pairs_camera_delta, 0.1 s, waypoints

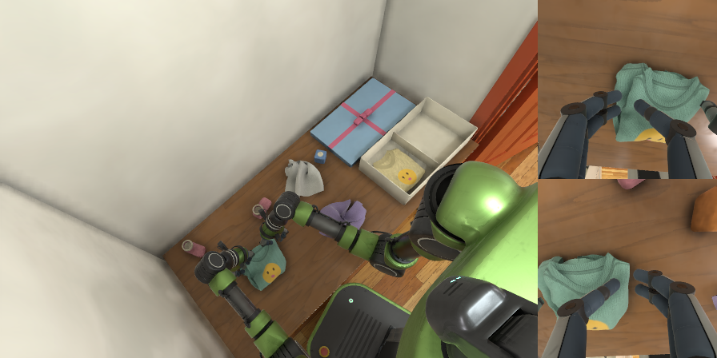R 22 228 1236, 10 47 88, 82 -53 20, 19, tips 0 -19 145, 12 17 146, -12 17 146. L -91 315 1190, 15 44 89, 72 -66 20, 17, tips 0 18 146, 12 -16 146, -12 -16 146. Base. Camera 1257, -15 -43 -89

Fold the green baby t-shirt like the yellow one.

R: position x=+2 y=+13 z=+23 rotation rx=-0.1 ry=-0.7 rz=-0.8 grip=+1 thumb thumb_x=+0 thumb_y=+0 thumb_z=+0 index index_x=+0 index_y=+0 index_z=+0 middle middle_x=+0 middle_y=-1 middle_z=-1 | L: position x=+2 y=+1 z=+34 rotation rx=+0.7 ry=+0.6 rz=+1.7 thumb thumb_x=+0 thumb_y=+0 thumb_z=+0 index index_x=+0 index_y=+0 index_z=+0 middle middle_x=+0 middle_y=+0 middle_z=+0 | base forward=+0 left=+0 turn_left=+0.0
